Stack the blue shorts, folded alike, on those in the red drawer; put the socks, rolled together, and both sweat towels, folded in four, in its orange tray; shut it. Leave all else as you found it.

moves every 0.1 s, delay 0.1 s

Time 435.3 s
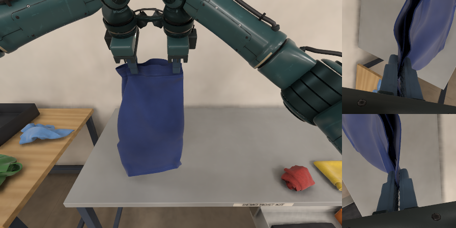C531 R501540370500587550499450587004e556530309 L468540370500587550500550413006e413518299 E500532

hold
hold
hold
hold
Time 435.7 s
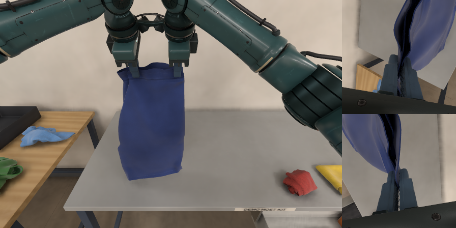C531 R501540370500587550499450587004e556530309 L468540370500587550500550413006e413518300 E500532

hold
hold
hold
hold
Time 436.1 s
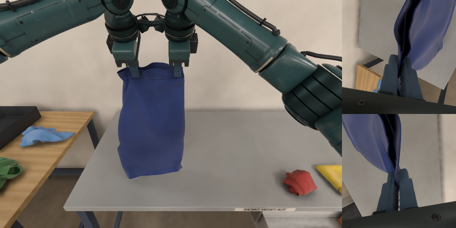C531 R501540370500587550499450587004e556530309 L468540370500587550500550413006e413518300 E500532

hold
hold
hold
hold
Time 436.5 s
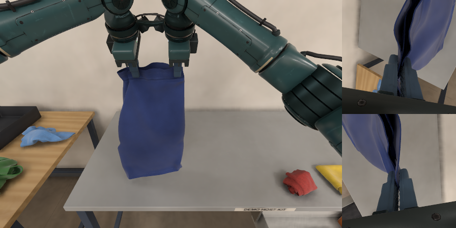C531 R501540370500587550499450587004e556530309 L468540370500587550500550413006e413518300 E500532

hold
hold
hold
hold
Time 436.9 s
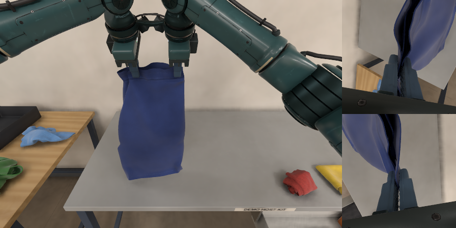C531 R501540370500587550499450587004e556530309 L468540370500587550500550413006e413518300 E500532

hold
hold
hold
hold
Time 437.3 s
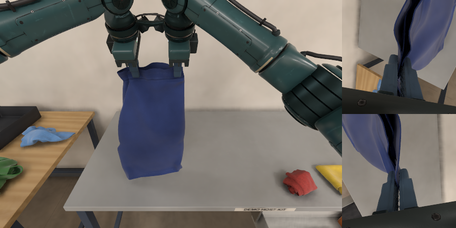C531 R501540370500587550499450587004e556530309 L468540370500587550500550413006e413518300 E500532

hold
hold
hold
hold
